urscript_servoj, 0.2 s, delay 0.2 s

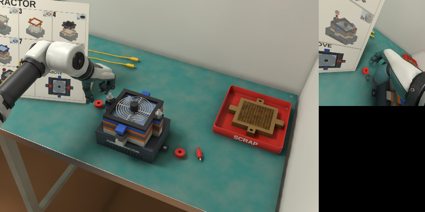R joints 13 7 85 -1 -62 12, 519 -298 53, 0 0 -100, 98 -20 0, 36, tips 15 21 124, 23 72 125, 6 73 125, -10 41 66, -22 39 59. Torso joints 451. Base. Camera -126 -735 733, 68 25 -69, 39 -92 6
servoj([0.2203, 0.1227, 1.4876, -0.0109, -1.0734, 0.2144])
rq_move(159)
set_thumb([0.015, 0.021, 0.124])
set_index([0.023, 0.072, 0.125])
set_middle([0.006, 0.073, 0.125])
set_ring([-0.010, 0.041, 0.066])
set_little([-0.022, 0.039, 0.059])
set_torso([0.451])
set_base([0.000, 0.000, 0.0000])

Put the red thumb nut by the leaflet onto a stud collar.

servoj([0.2186, 0.1189, 1.4237, -0.0158, -1.0077, 0.2163])
set_thumb([0.015, 0.021, 0.125])
set_middle([0.006, 0.073, 0.126])
set_little([-0.021, 0.039, 0.059])
set_base([0.000, 0.000, 0.0002])
